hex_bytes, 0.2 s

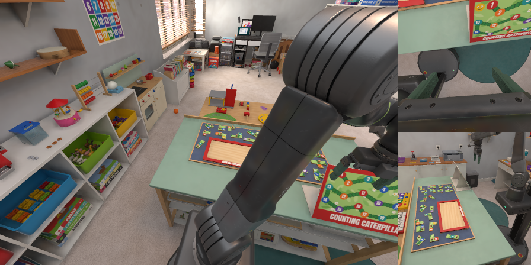R 495 435 266, -1 100 -1, 96 1 -26, 110. Base. Head 15 41. Camera 1542, 0 66 75, 100 0 0

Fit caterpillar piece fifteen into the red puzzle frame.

7DD7D07E480080080000094B88B863800800
